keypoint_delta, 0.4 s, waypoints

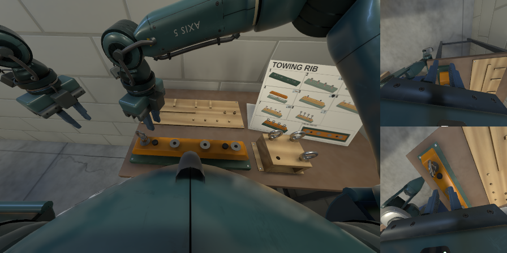R -111 295 246, -1 100 0, 38 0 93, 24. L -340 300 259, 1 100 0, 39 0 92, 26. Base. Head 0 52. Camera 1337, 0 79 62, 100 0 0

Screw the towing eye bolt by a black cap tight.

R666508510508499497497499500 L659508486499499498497499499 B500500500 E501500
